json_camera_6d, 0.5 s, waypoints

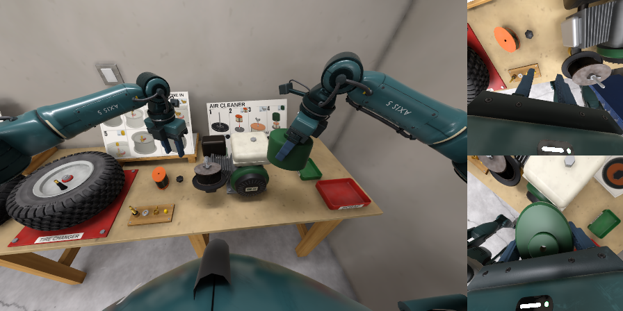R 150 -25 447, -24 62 75, 52 -57 64, 83. L -199 -14 525, -1 73 68, 94 24 -26, 42. Base. Head -5 42. Camera 592, 0 -74 -67
{"right": {"position": [0.150, -0.025, 0.447], "rotation": [-0.819, -0.543, 0.185, 0.521, -0.568, 0.637], "gripper": 0.083}, "left": {"position": [-0.199, -0.014, 0.525], "rotation": [0.353, -0.633, 0.689, 0.936, 0.244, -0.256], "gripper": 0.042}, "base": [0.000, 0.000, 0.000], "head": [-0.090, 0.732]}

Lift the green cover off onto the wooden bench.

{"right": {"position": [0.229, 0.021, 0.517], "rotation": [-0.587, -0.718, 0.373, 0.792, -0.414, 0.450], "gripper": 0.072}, "left": {"position": [-0.137, -0.018, 0.489], "rotation": [0.871, -0.331, 0.363, 0.491, 0.588, -0.643], "gripper": 0.042}, "base": [0.000, 0.000, 0.000], "head": [-0.090, 0.731]}
